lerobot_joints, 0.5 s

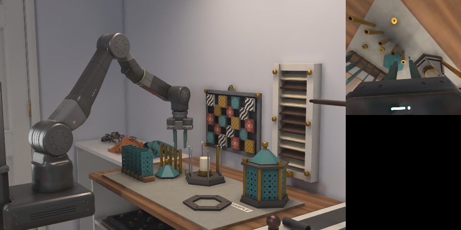R joints -13 48 69 0 64 -36, 647 63 960, 0 0 -100, 75 -66 0, 30. Torso joints 484. Base. Camera -364 -1486 1325, 53 84 -12, 85 -53 -1
{"j1.pos": -12.5, "j2.pos": 47.9, "j3.pos": 68.5, "j4.pos": -0.1, "j5.pos": 63.6, "j6.pos": -36.2, "grip.pos": 27, "t1.pos": 484.0, "forward.pos": 0.0, "left.pos": 0.0, "turn_left.pos": 0.0}

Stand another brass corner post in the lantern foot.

{"j1.pos": -12.6, "j2.pos": 50.2, "j3.pos": 69.8, "j4.pos": -0.1, "j5.pos": 59.9, "j6.pos": -36.1, "grip.pos": 27, "t1.pos": 484.0, "forward.pos": -0.1, "left.pos": 0.0, "turn_left.pos": 0.0}
